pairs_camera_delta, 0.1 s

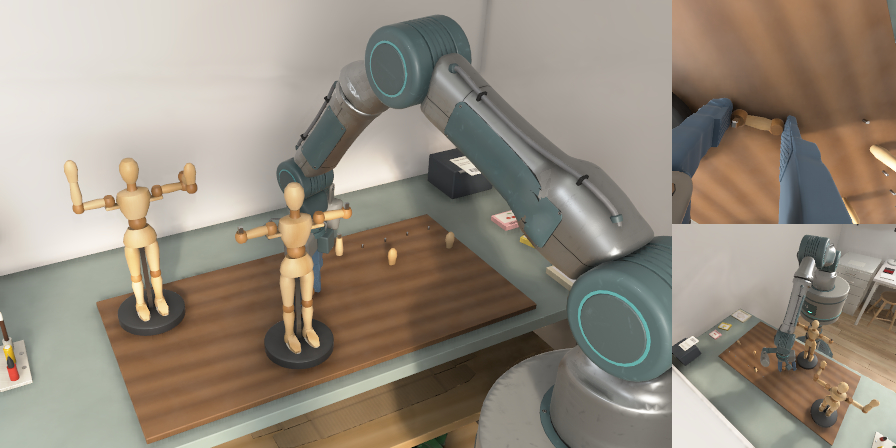R -47 120 1398, 2 82 57, 37 -54 76, 62. Camera 844, 0 -86 -51

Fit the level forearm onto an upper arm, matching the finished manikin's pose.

position x=+1 y=-3 z=-2 rotation rx=+0.0 ry=+0.0 rz=+0.1 grip=-4
